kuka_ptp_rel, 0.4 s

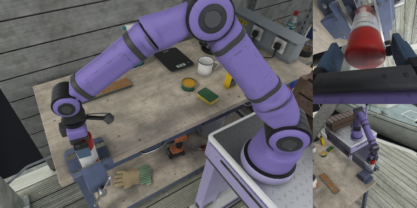R joints 42 36 22 91 -16 56 -5, 820 -371 1116, 0 -1 -100, 17 99 -1, 94. Camera 831 146 1737, -35 -62 -70, -87 49 0

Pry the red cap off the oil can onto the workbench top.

PTP_REL {A1 -0.12, A2 0.32, A3 -0.16, A4 0.25, A5 -0.11, A6 -0.47, A7 0.12}
GRIP(54.0)
